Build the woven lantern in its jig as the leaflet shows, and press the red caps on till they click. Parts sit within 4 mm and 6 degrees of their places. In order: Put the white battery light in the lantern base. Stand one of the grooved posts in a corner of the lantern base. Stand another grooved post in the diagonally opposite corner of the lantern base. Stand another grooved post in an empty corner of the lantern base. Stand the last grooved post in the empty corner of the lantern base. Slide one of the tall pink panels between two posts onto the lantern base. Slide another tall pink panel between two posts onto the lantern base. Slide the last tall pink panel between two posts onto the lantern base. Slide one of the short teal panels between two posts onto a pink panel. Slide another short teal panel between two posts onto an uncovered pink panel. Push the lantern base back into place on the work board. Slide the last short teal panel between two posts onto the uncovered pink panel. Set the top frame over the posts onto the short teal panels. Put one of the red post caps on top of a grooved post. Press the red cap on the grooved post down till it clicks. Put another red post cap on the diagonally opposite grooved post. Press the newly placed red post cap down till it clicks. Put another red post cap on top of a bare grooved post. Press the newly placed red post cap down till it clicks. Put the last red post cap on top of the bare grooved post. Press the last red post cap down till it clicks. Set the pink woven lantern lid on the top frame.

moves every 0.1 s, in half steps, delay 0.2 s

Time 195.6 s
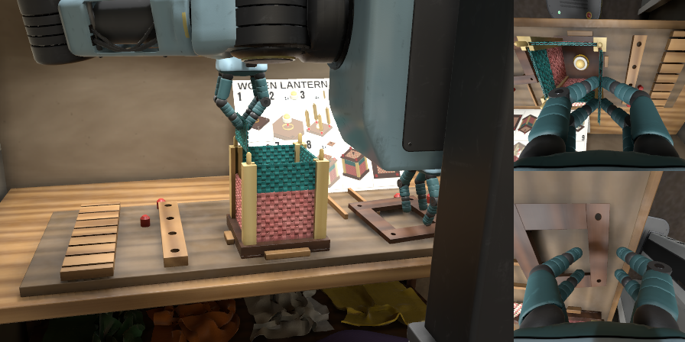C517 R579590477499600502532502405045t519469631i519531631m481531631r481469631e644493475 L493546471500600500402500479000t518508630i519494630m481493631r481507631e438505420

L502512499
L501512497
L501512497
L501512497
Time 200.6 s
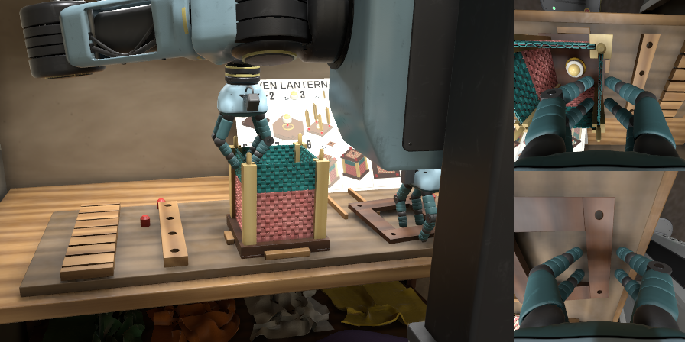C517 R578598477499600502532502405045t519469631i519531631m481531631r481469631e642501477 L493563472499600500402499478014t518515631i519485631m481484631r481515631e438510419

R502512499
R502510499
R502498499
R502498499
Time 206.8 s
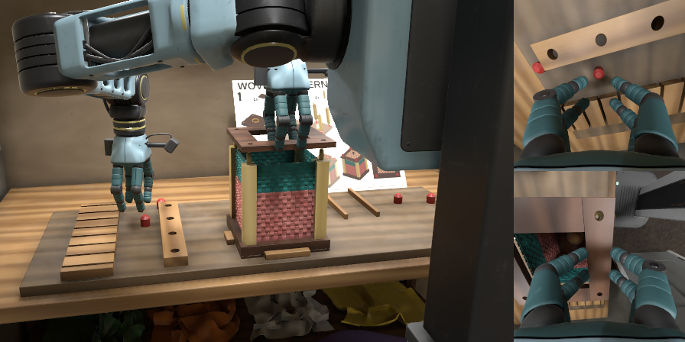C517 R512552460502600494520494402028t519478630i519522630m481522630r481478630e587485470 L440589489500600500494500400030t518523631i519477631m481477631r481523631e437515414

R504512498
R504512498
R504512498
R504512498
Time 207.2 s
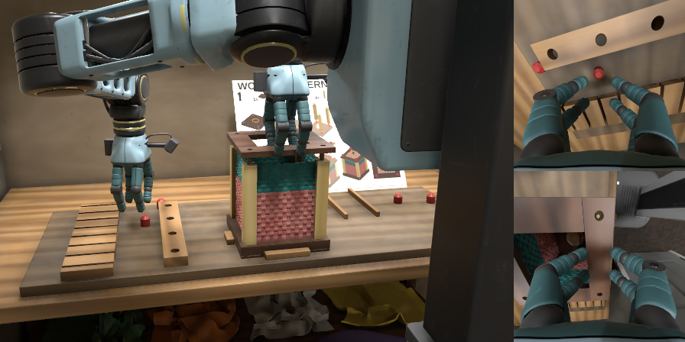C517 R512555460502600494520494402028t519478630i519522630m481522630r481478630e586486470 L440589489500600500494500400030t518523631i519477631m481477631r481523631e437515414

R504512498
R502512499
R501512497
R501512497
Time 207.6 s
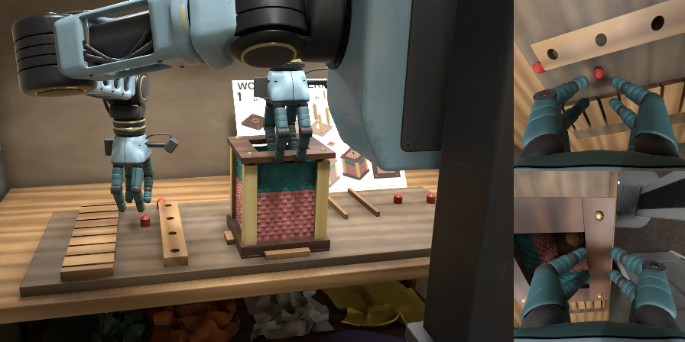C517 R512557460502600494520494402028t519478630i519522630m481522630r481478630e586487470 L440589489500600500494500400030t518523631i519477631m481477631r481523631e437515414

R504512498
R504498498
hold
hold
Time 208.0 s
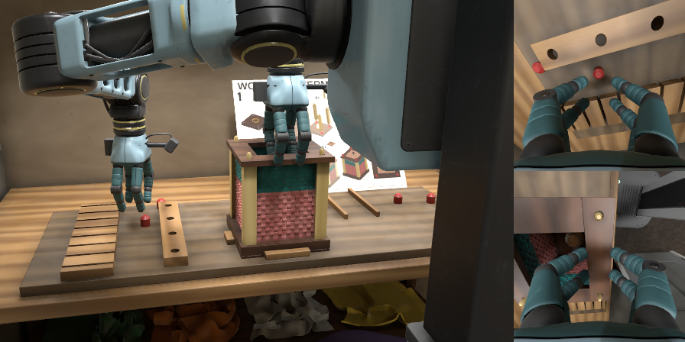C517 R512558460501600494520494402028t519478630i519522630m481522630r481478630e586488470 L440589489500600500494500400030t518523631i519477631m481477631r481523631e437515414

hold
hold
hold
Rt500518493i500471487m500471487r500529487
Rt500509497i500486495m500486495r500515495
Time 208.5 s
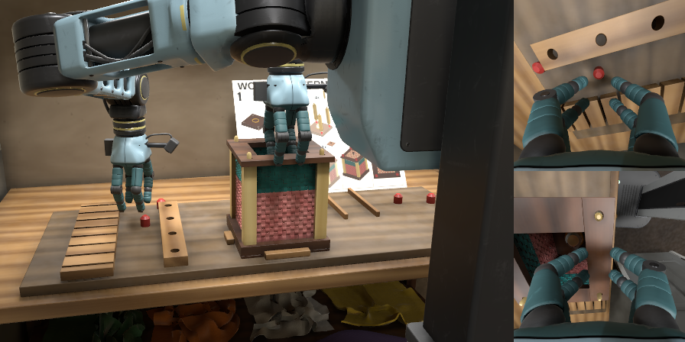C517 R512558460502600494520494402028t519478630i519522630m481522630r481478630e586488470 L440589489500600500494500400030t518523631i519477631m481477631r481523631e437515414

Rt500499500i500501500m500501500r500499500
Rt500498500i500502500m500502500r500498500
Rt500496500i500504500m500504500r500496500
hold
Ri500502500m500502500
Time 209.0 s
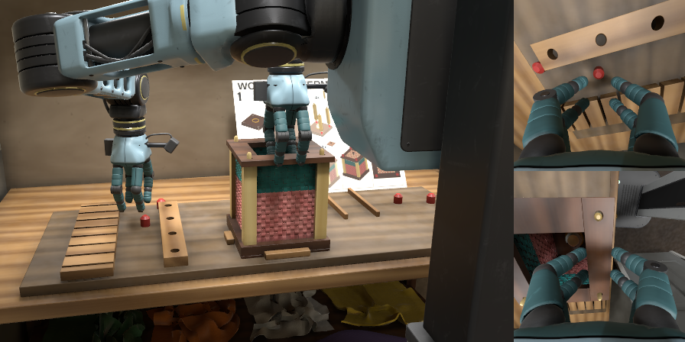C517 R512558460502600494520494402032t519476630i519524630m481524630r481476630e586487470 L440589489500600500494500400030t518523631i519477631m481477631r481523631e437515414

Ri500502500r500498500
Rt500498501i500502501m500502501r500498501
Rr500498501
Rt500498501i500502501m500502501
Rr500499500
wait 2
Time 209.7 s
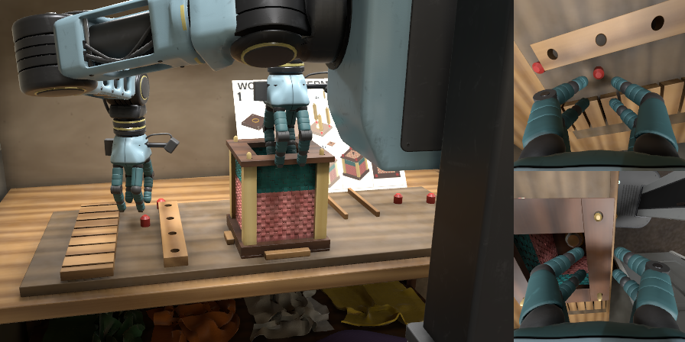C517 R512558460502600494520494402041t519471631i519529631m481529631r481471631e586487470 L440589489500600500494500400030t518523631i519477631m481477631r481523631e437515414

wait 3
L502510499
L503524501
L501534502
L503536501
L502532499
L501528497
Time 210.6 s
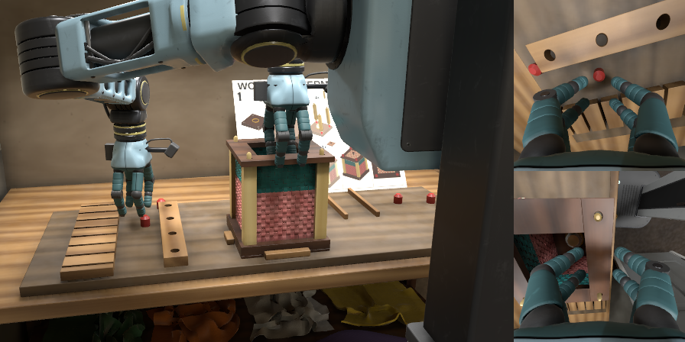C517 R512558460502600494520494402041t519471631i519529631m481529631r481471631e586487470 L440593489500600500494500400030t518523631i519477631m481477631r481523631e438516415

L501518497
hold
hold
Lt500495500i500505500m500505500r500494500
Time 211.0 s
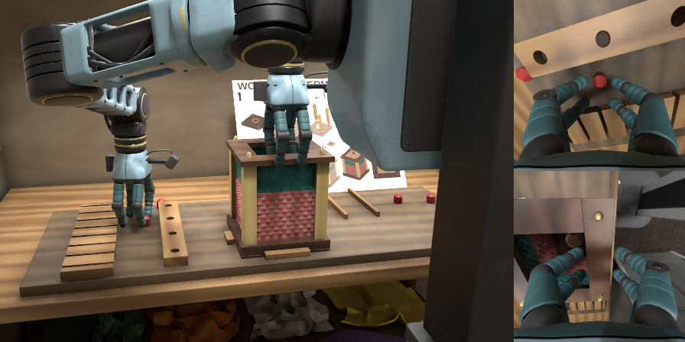C517 R512558460502600494520494402041t519471631i519529631m481529631r481471631e586487470 L440598489500600500494500400030t518523631i519477631m481477631r481523631e439518416

Lt500490500i500510500
Lm500505500
Lt500496500i500504500m500505500r500494500
Lt500501500i500499500m500505500r500495500
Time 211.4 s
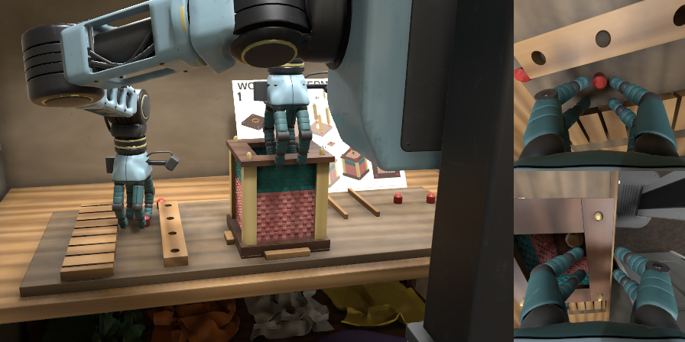C517 R512558460502600494520494402041t519471631i519529631m481529631r481471631e586487470 L440598489500600500494500400023t518519631i519480631m481480631r481520631e439518416

Lt500497499i500505498m500504498r500495498
Lt500492497i500513495m500510496r500490496
Lt500487495i500520492m500516492r500484492
Lt500487495i500520492m500515493r500485493
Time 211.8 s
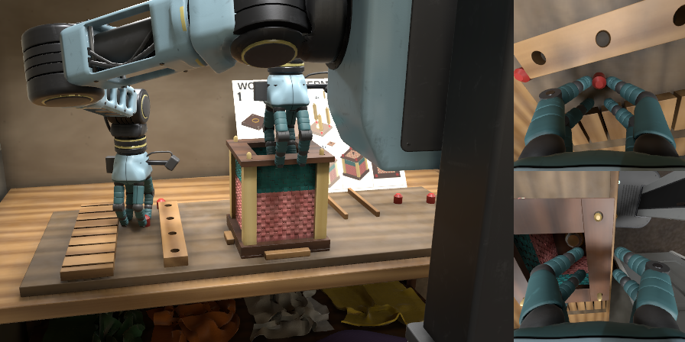C517 R512558460502600494520494402041t519471631i519529631m481529631r481471631e586487470 L440598489500600500494500400017t518516631i519483631m481485631r481514631e439518416

Lt500487495
hold
hold
R504480498 L502476499
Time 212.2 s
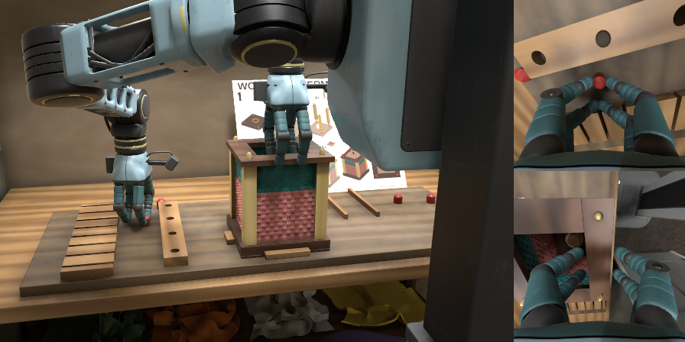C517 R512558460502600494520494402041t519471631i519529631m481529631r481471631e586487470 L440598489500600500494500400013t518514630i519485631m481494627r481506627e439518416

R507460501500498500500t500505500i500495500m500495500r500505500 L504454498
R523448516500494500500 L510434493500502500500
R544450537501490502500i500495500m500495500 L522428485498504501500
R571464562501484502500t500503499i500495499m500495499r500504499 L546420472498512501500
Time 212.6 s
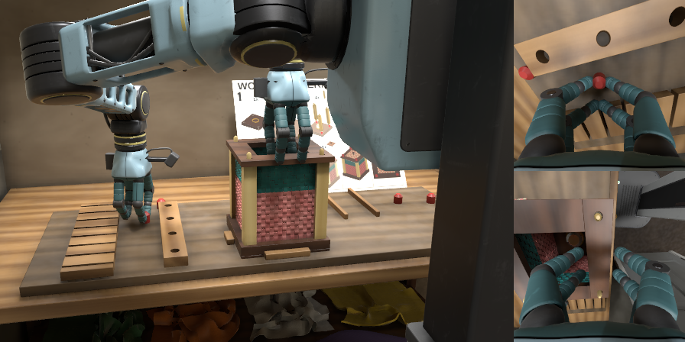C517 R512556460502600494520494402040t519472631i519528631m481528631r481472631e586486470 L440595489500600500494500400013t518514630i519485631m481494627r481506627e438517416

R591482581501480502500t500508497i500486496m500487496r500513496 L572414460500520500500
R598496587503478501500t500503499i500495499m500496499r500504499 L591408449500526500500
R596504583503478501500t500506499i500490498m500490498r500510498 L601404442500528500500
R584512571503480501500t500496502i500506502m500506502r500494502 L604404438497528499500
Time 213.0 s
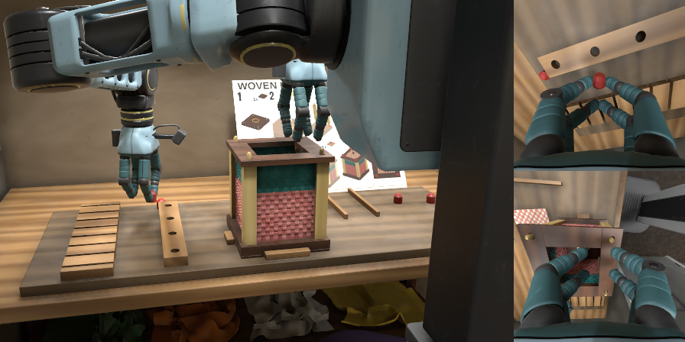C517 R521549469501600495528495404027t519478630i519521630m481521630r481478630e597483474 L446583486500600500489500401013t518514630i519485631m481494627r481506627e436513411

R574520565503482501500 L604404438497530499500
R574540565502482499500i500508502r500493502 L600408440497528499500
R580558573502482499500 L595416443497528499500
R586572577503480501500 L585428450499524498500
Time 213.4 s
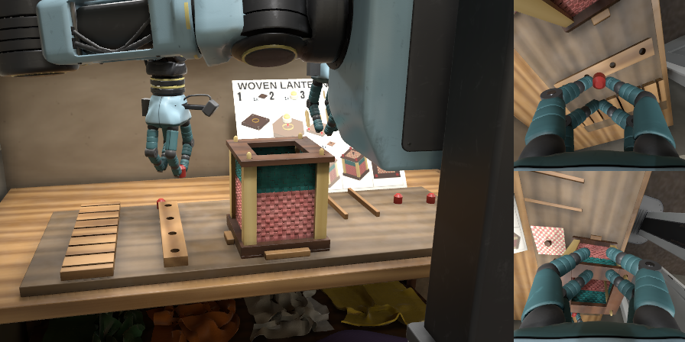C517 R535551482500600496539496408024t519479630i519519630m481519630r481481630e611484478 L463567476499600501473501404013t518514630i519485631m481494627r481506627e434508405

R590580579503480501500 L578438455499522498500
R592582579503478501500 L587442451497524499500
R590582579504478500500 L595446444497528499500e504492533
R590582579504478500500 L586464449497524499500
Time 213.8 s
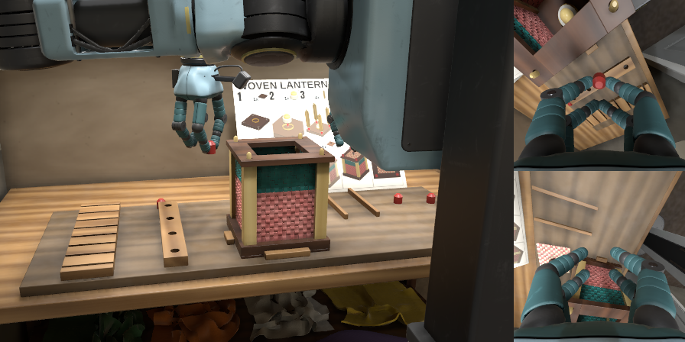C517 R549562495500600497549497413029t519477631i519523631m481522631r481477631e622490479 L477554468499600501459501409013t518514630i519485631m481494627r481506627e434506404

R590582579504480500500 L566482461499518498500
R589580578503480501500 L539494475
R582576572503482501500 L520498486499506498500
R563566555503486501500
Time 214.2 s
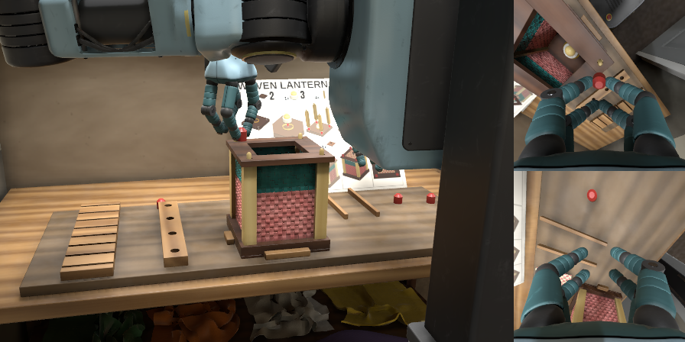C517 R563576508500600498560498420030t519477631i519523631m481523631r481477631e630498479 L490548460499600501448500415013t518514630i519485631m481494627r481506627e435505409

R540554534
R520536515503496501500
hold
hold
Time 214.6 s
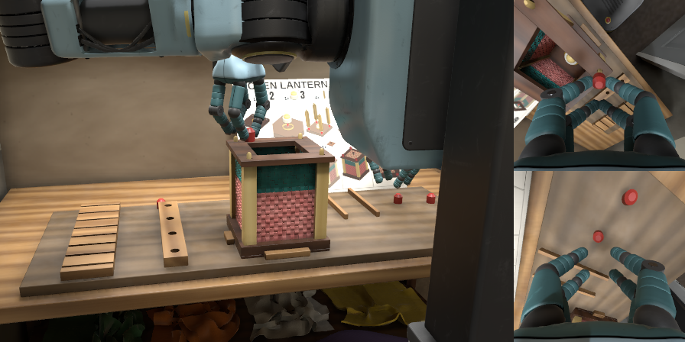C517 R575588518500600498566499425030t519477631i519523631m481523631r481477631e634504479 L493547459500600500445500416013t518514630i519485631m481494627r481506627e435505410

hold
L502500499
hold
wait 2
R499498498 L501500497
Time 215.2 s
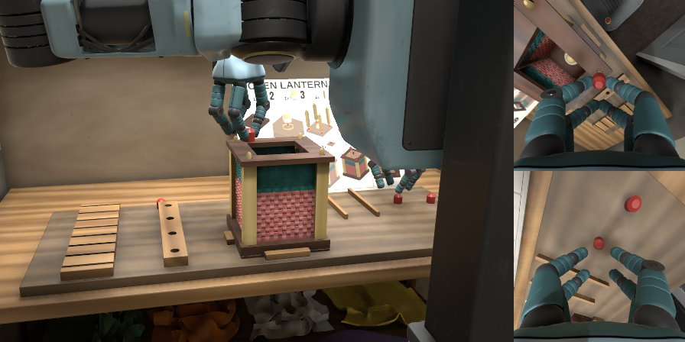C517 R575590519500600499567500426030t519477631i519523631m481523631r481477631e634505479 L493548459500600500445500416013t518514630i519485631m481494627r481506627e435505410

hold
R499498498 Li500520491
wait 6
L502502499
L502506499
L501510497
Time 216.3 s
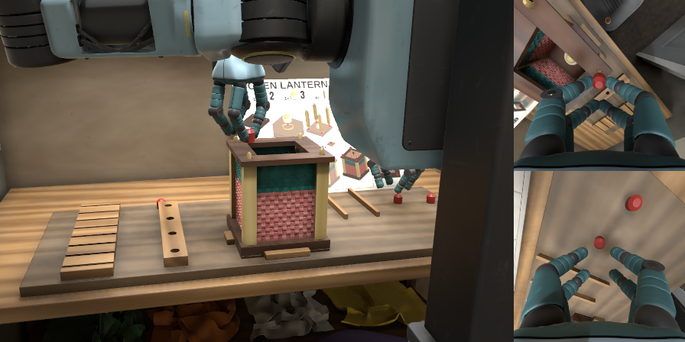C517 R575590519500600499567500426030t519477631i519523631m481523631r481477631e634505479 L492548459500600500445500416013t518514630i519485631m481494627r481506627e435505410

L501512497
L503512496
L503514496
L503514496
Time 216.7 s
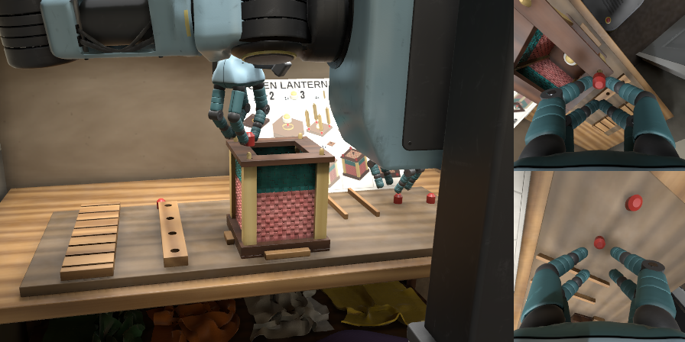C517 R575590519500600499567500426030t519477631i519523631m481523631r481477631e634505479 L492549459500600500445500416013t518514630i519485631m481494627r481506627e435506409

L501514497
L501512497
L502512499
L502512499
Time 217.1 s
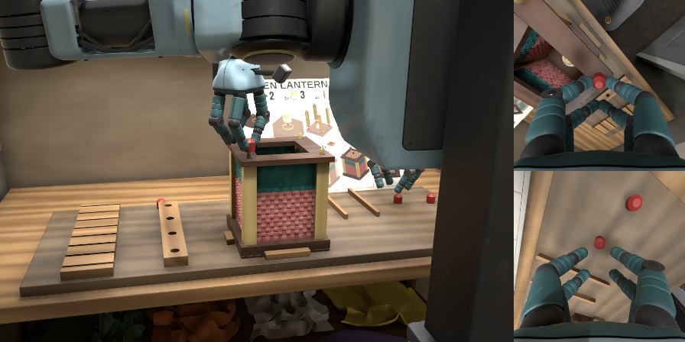C517 R575590519500600499567500426030t519477631i519523631m481523631r481477631e634505479 L493552459500600500445500416013t518514630i519485631m481494627r481506627e435506409

L502514499
L501514497
L501514497
L501498497
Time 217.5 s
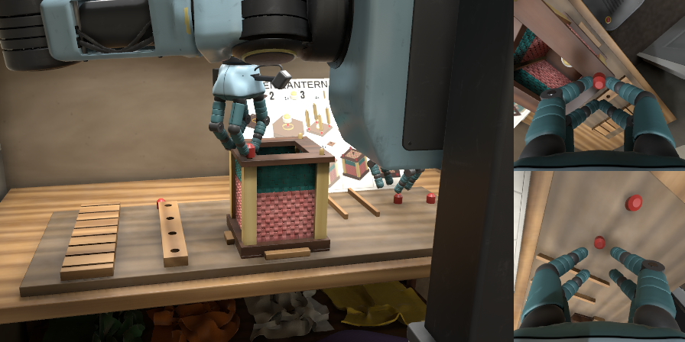C517 R575590519500600499567500426030t519477631i519523631m481523631r481477631e634505479 L493554459500600500445500416013t518514630i519485631m481494627r481506627e435507409

hold
hold
hold
hold
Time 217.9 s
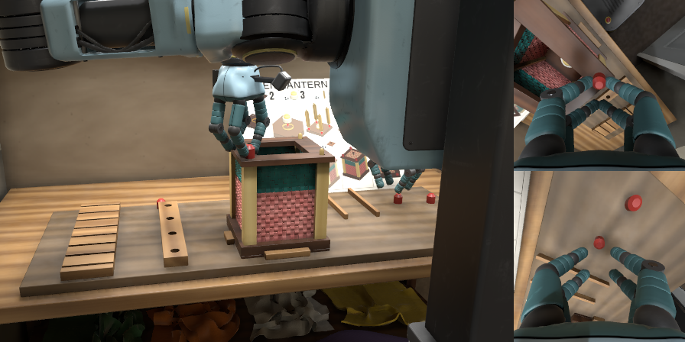C517 R575590519500600499567500426030t519477631i519523631m481523631r481477631e634505479 L492554459500600500445500416013t518514630i519485631m481494627r481506627e435507409

hold
Lt500489496i500518492m500507497r500493497
Lt500495498i500508497m500503498r500497498
Lt500501500i500499500m500499500r500501500
Lt500503500i500497500m500497500r500503500
Lt500503500i500497500m500497500r500503500
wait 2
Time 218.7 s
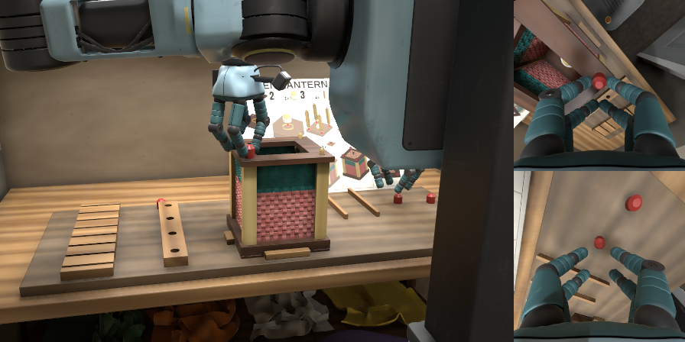C517 R575590519500600499567500426030t519477631i519523631m481523631r481477631e634505479 L492554459500600500445500416018t518517630i519482631m481491627r481508627e435507409

L504492498m500495502r500506502
L503480496t500499501i500502500m500494504r500507504
L501470497t500498500i500504499m500497503r500503503
L501466497498500501500t500500501i500501500m500496502r500504502
L502474499t500496499i500506498m500504499r500496499
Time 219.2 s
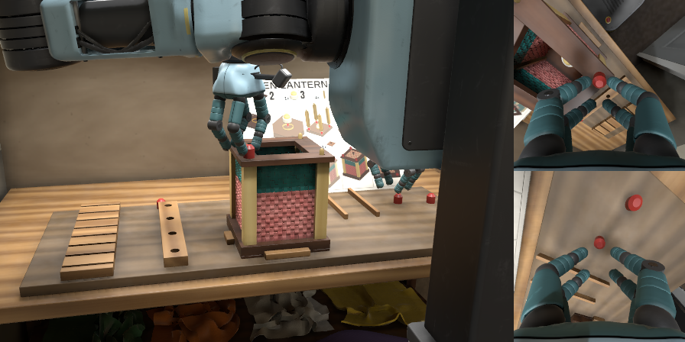C517 R575590519500600499567500426030t519477631i519523631m481523631r481477631e634505479 L493553459500600500445501416019t518518631i519482631m481487629r481513629e435507409

Lt500499500i500500501m500498501r500502501
L502492499
Lt500499500i500499501m500500501r500500501
Lt500496500i500504500m500504500r500496500
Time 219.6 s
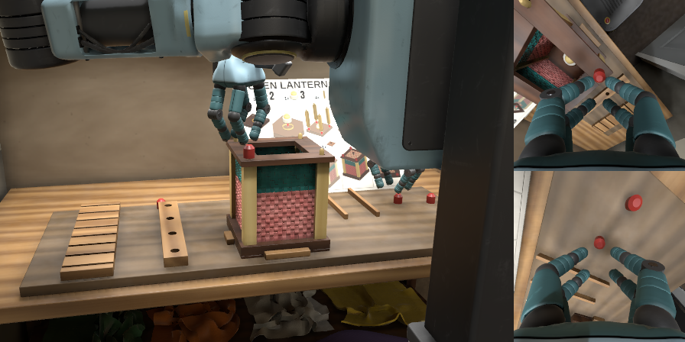C517 R575590519500600499567500426030t519477631i519523631m481523631r481477631e634505479 L493549459500600500445500416014t518515631i519485630m481486630r481513630e435506410

Li500505500m500504500r500495500
Lt500496500m500504500r500495500
Lt500496500i500504500m500504500r500496500
Lt500496500i500505500m500504500r500495500
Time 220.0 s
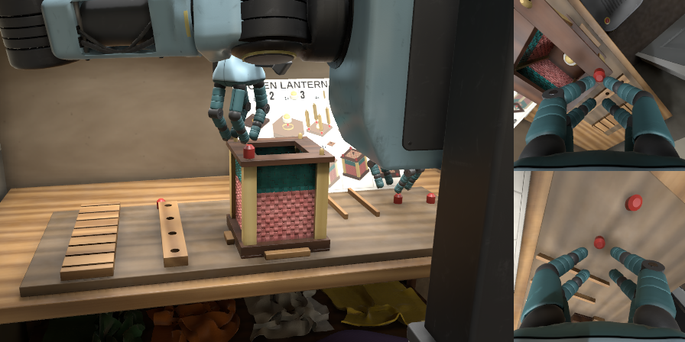C517 R575590519500600499567500426030t519477631i519523631m481523631r481477631e634505479 L493549459500600500445500416008t518512631i519487631m481488631r481511631e435506410

Lt500496500m500504500r500495500
Lt500496500i500505500m500504500
L501500497t500499500i500501500m500501500r500499500
L501504497t500494497i500510495m500510495r500489495
L501510497t500486493i500521488m500522488r500478488
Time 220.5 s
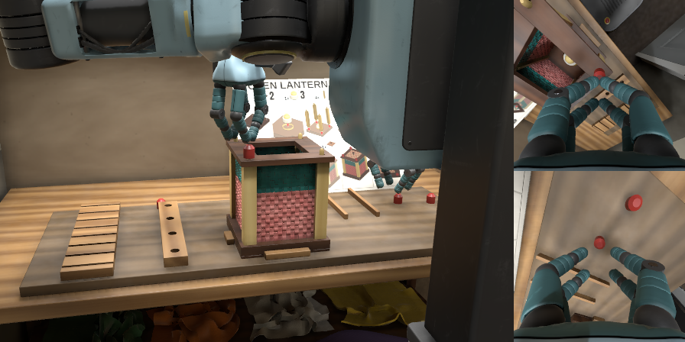C517 R575590519500600499567500426030t519477631i519523631m481523631r481477631e634505479 L493549459500600500445500416000t518507631i519492631m481492631r481506631e435506410

L501514497t501481489i500529481m500529481r500471480
L502516499t500488494i500519489m500520489r500480488
L502516499t500495498i500509496m500509496r500490495
L501520497t500497499i500506497m500506497r500494497
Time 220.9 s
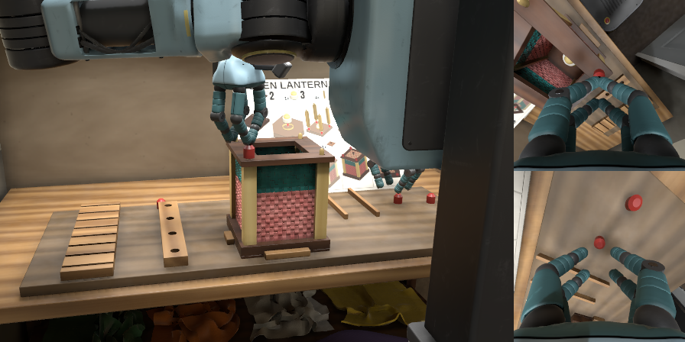C517 R575590519500600499567500426030t519477631i519523631m481523631r481477631e634505479 L493550459500600499445500416000t518505630i519495630m481494630r481504631e435506410

L499522498m500507497r500493497
Li500507498m500508497
Li500508498
L500520500
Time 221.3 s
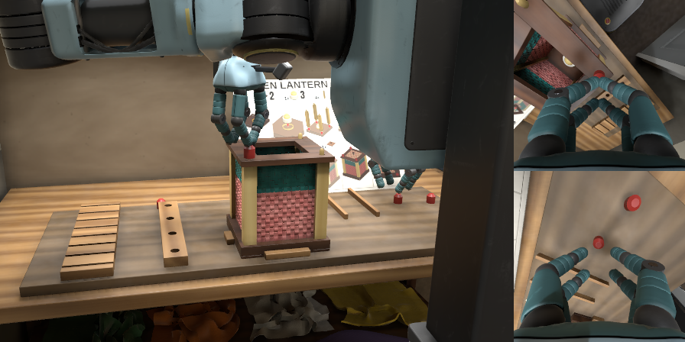C517 R575590519499600499567500426030t519477631i519523631m481523631r481477631e633505479 L493551459501600500445500416000t518505630i519493630m481493631r481505631e435506409

L500510500t500499500i500505499m500505498r500495498
L499498498t500505501i500497500m500497499r500503499
L499486498t500511501i500490501m500490500r500511500
L499474498t500512501i500488501m500489500r500512500
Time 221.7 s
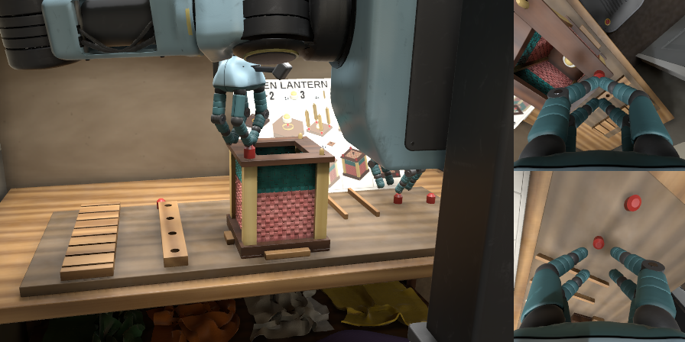C517 R575590519499600499567500426030t519477631i519523631m481523631r481477631e633506479 L493551459501600499445500416000t518506630i519494630m481493631r481505631e435506410

L501472497t500510501
Lt500504500
L503492496t500501500
hold
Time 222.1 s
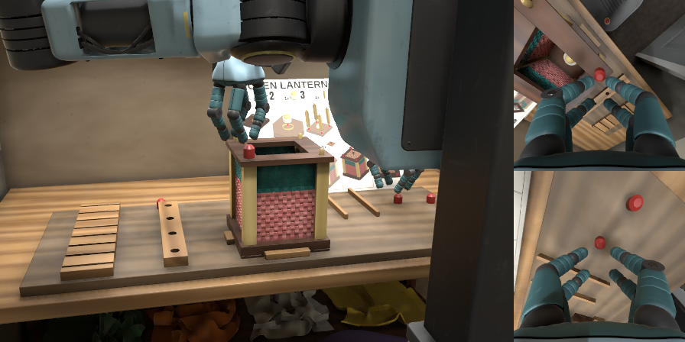C517 R575590519500600499567500426030t519477631i519523631m481523631r481477631e634505479 L492548459500600499445500416017t518517631i519484631m481484631r481516631e435506410

hold
hold
hold
hold
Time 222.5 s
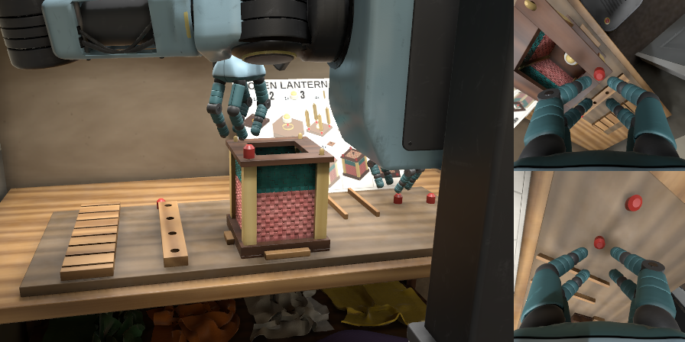C517 R575590519500600499567500426030t519477631i519523631m481523631r481477631e634505479 L493547459500600500445500416020t518518631i519482631m481482631r481518631e435506410

R501516497
R504534498502500499500
R503546496
R503546496
R501530497
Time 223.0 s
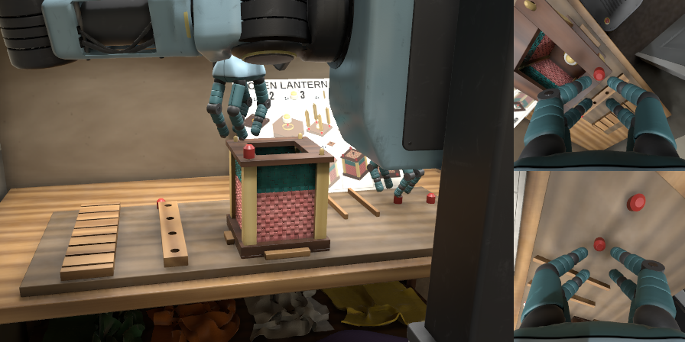C517 R575593519500600500567500426030t519477631i519523631m481523631r481477631e633507479 L493547459500600500445500416020t518518631i519482631m481482631r481518631e435506410

R501516497
hold
Rt500506500i500495500m500495500r500505500
Rt500510500r500510500
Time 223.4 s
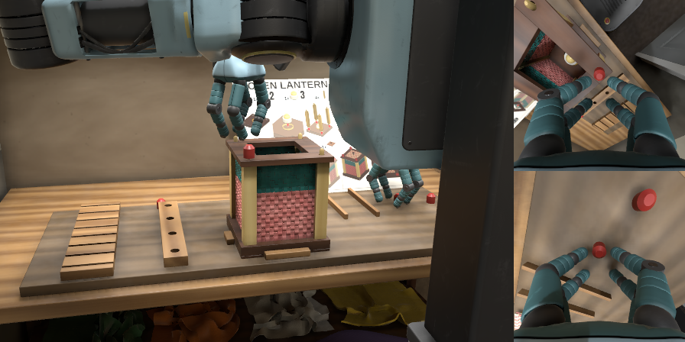C517 R575598519500600500567500426030t519477631i519523631m481523631r481477631e632510479 L493547459500600500445500416020t518518631i519482631m481482631r481518631e435506410

Rt500505500i500495500r500505500
Rt500505500i500495500m500495500r500505500
Ri500495500m500496500r500503500
Rt500503500i500495500m500496500
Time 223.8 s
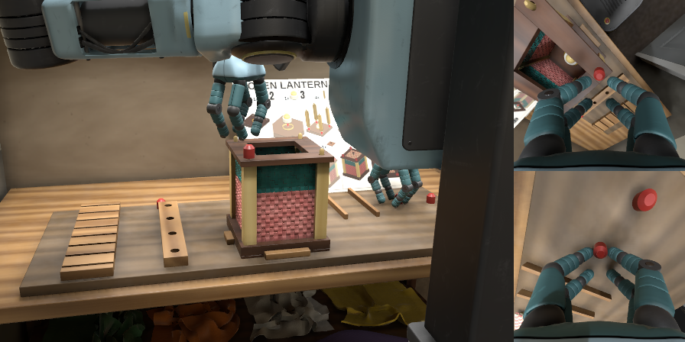C517 R575598519500600500567500426018t519484631i519518631m481518631r481484631e632510479 L493547459500600500445500416020t518518631i519482631m481482631r481518631e435506410

Rt500504498i500494497m500495498r500505498
Rt500508497i500488495m500490496r500511496
Rt500510495i500484492m500487493r500514493
Rt500510496i500483493m500488495r500512494
Rt500510496r500508496
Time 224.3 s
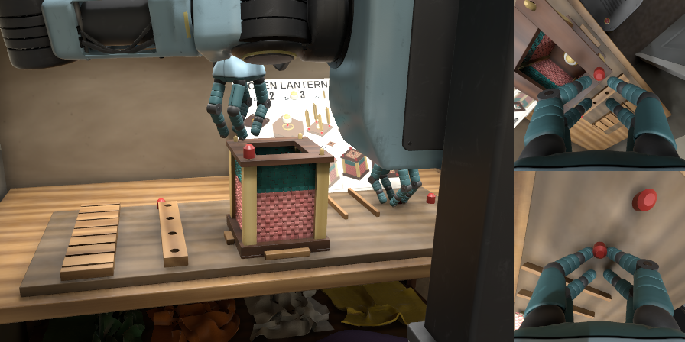C517 R575598519500600500567500426014t519486631i519516631m481512630r481489630e632510479 L493547459500600500445500416020t518518631i519482631m481482631r481518631e435506410

Rt500510496i500483493m500493497
Rt500511496
Ri500482492m500492496r500508496
hold
R501488497 L495492498
R498468496 L485478496
R484442490500498500500 L456472492t500505500i500495500m500495500r500505500
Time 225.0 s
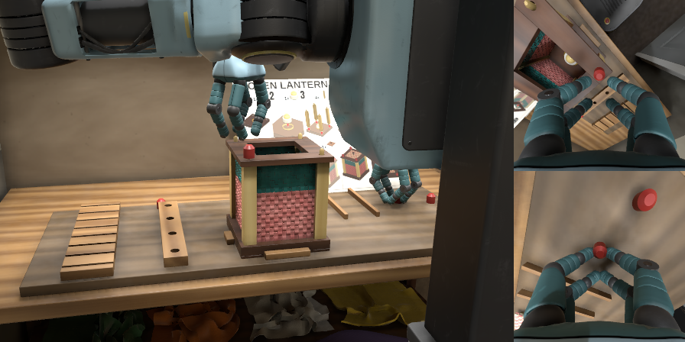C517 R575598519500600500567500426013t519486630i519515630m481507627r481495627e632510479 L493547459500600500445500416020t518518631i519482631m481482631r481518631e435506410

R460418477500494500500 L419478487
R437404465500492500500 L386490483
R417400455500490500500 L367496480
R408402450500488500500 L375500479501500502500
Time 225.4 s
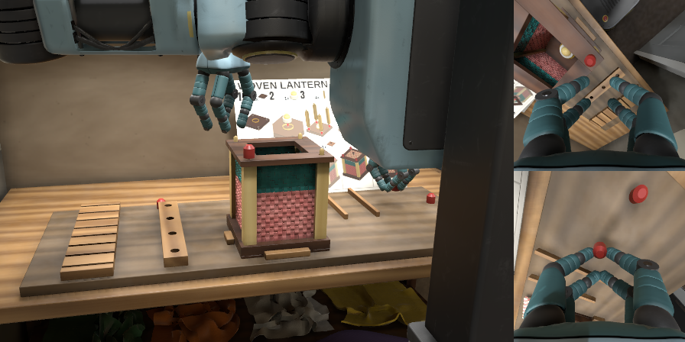C517 R571588517500600500568500427013t519486630i519515630m481507627r481495627e632506479 L484544458500600500445500416028t518522631i519478631m481478631r481521631e434503404

R403402448500486500500 L400500485
R405404447500486500500 L435500488
R405404447498486501500 L466498494
R407406446498488501500
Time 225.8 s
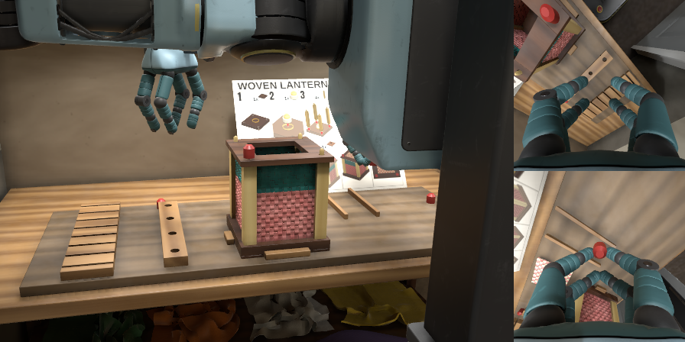C517 R556572509500600501573500432013t519486630i519515630m481507627r481495627e626498480 L464544455501600500445500416030t518523631i519477631m481477631r481523631e434499387

R407406448498488501500
R415418451500488500500
R424434456500490500500
R425450458500490500500e428476483
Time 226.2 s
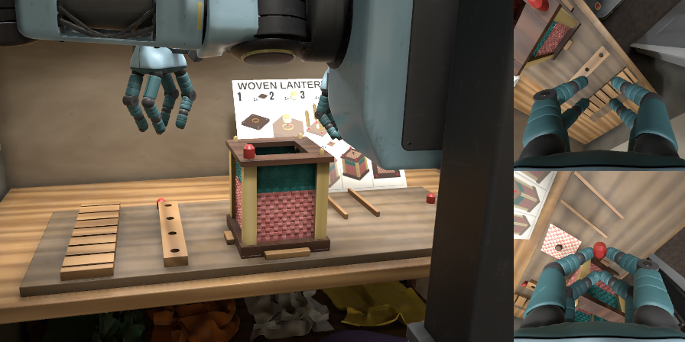C517 R540556501500600500578500437013t519486630i519515630m481507627r481495627e615492480 L461543455500600500445500416030t518523631i519477631m481477631r481523631e435498384

R414460454498488501500
R416474453500488500500
R430490458500490500500
R453500471501494502500
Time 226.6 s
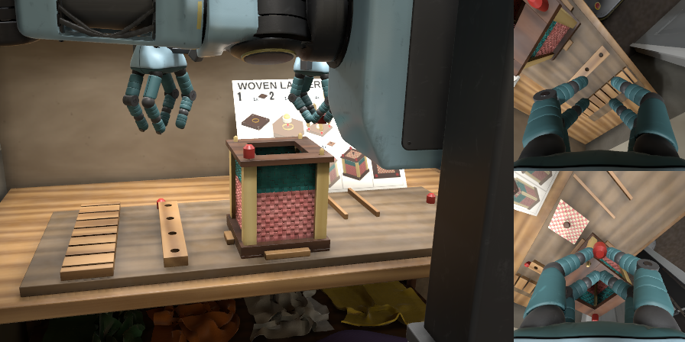C517 R526548494501600500582499442013t519486630i519515630m481507627r481495627e602488477 L461543455500600500445500416030t518523631i519477631m481477631r481523631e435498384

hold
hold
hold
hold
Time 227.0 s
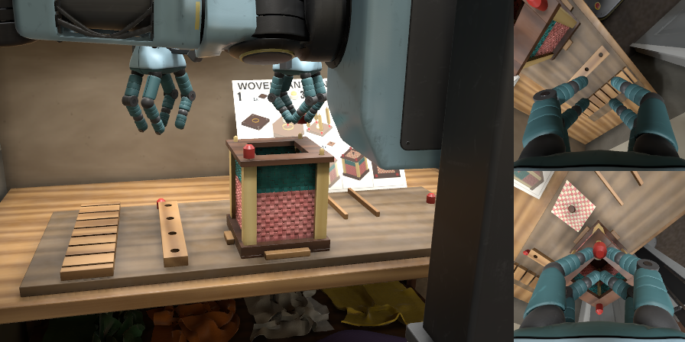C517 R518548490501600500584500445013t519486630i519515630m481507627r481495627e593488474 L461544455500600500445500416030t518523631i519477631m481477631r481523631e434498384

hold
hold
hold
hold
